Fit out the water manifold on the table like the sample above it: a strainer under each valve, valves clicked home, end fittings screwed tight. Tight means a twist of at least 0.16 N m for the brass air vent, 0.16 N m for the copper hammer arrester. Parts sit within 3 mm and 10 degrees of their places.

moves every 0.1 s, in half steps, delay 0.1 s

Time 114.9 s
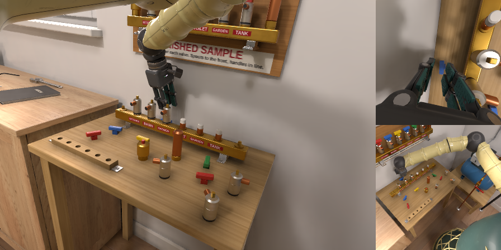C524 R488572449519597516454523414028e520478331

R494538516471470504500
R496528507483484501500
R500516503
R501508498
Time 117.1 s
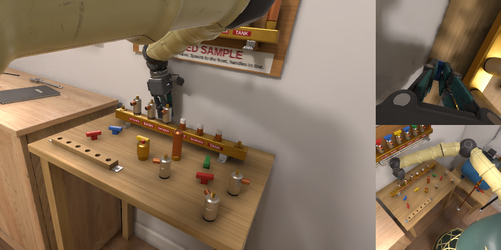C524 R486574449521596516463523410014e518478332

R467394456516504493500
R463398448497508503500
R463412448480510512500
R470440458470510517500
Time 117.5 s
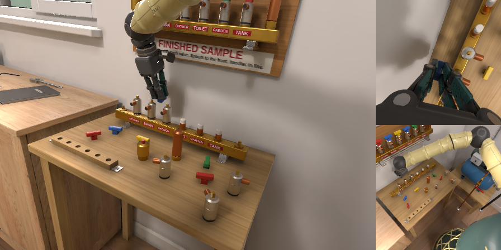C524 R478550437523595519458527413014e520462324

R479468472467510517500
R489496485477506512500
R497514497
R499514502
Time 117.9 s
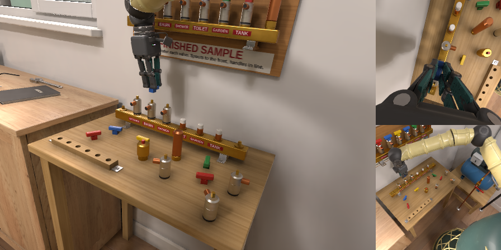C524 R475546433516599503453510412014e518463326

hold
R498502499
hold
hold
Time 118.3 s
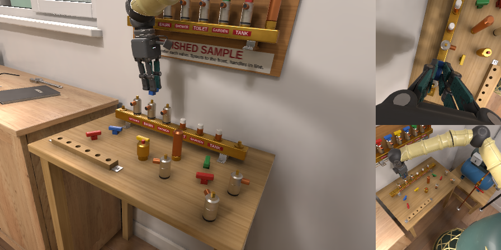C524 R475548433515599503453510412014e518464326

hold
hold
R500506500500498500500
R500514500500496500500
R499522502500496500500
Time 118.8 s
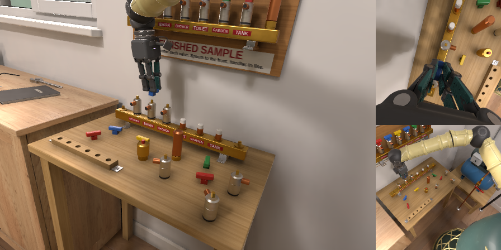C524 R475549433515599503454510412014e518464327

R499524502
R500522500
R501516498
hold
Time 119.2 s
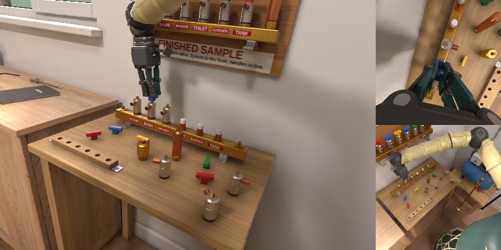C524 R475554433515599503455510411014e519467327

hold
hold
hold
R498504499
R498508499500500500515
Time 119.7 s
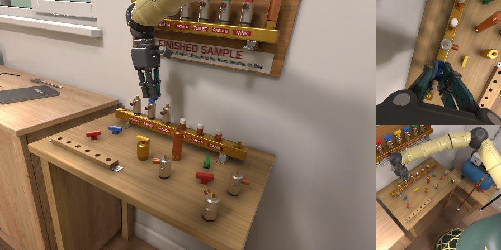C524 R475555433515599504455510411014e519467327

R498506499500500500513
hold
hold
R500498500
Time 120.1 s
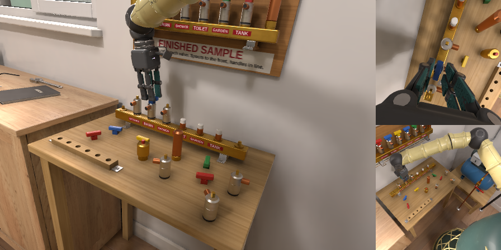C524 R475555433515599503455510411027e519467327

R500488500
R500476497
R500466487
R505466473500498500500
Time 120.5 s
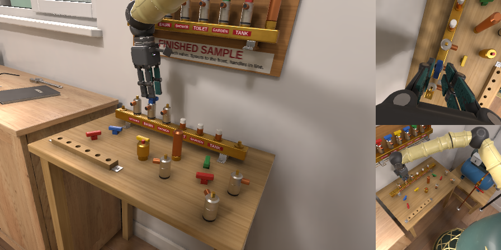C524 R475551432515599504455510411027e519465326

R516480445497494500500
R525496419496490502500
R529506401496488502500
R530514394496486502500
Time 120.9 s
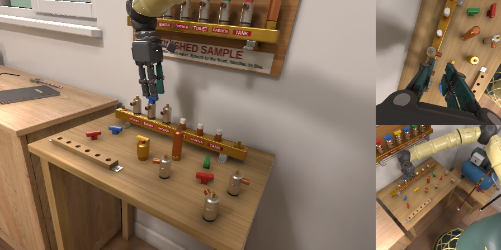C524 R480549416515599503461509408027e529460313

R530520391493482502500
R531524393493482502519
R531526393493482502500e555512418
R531528393493482502500
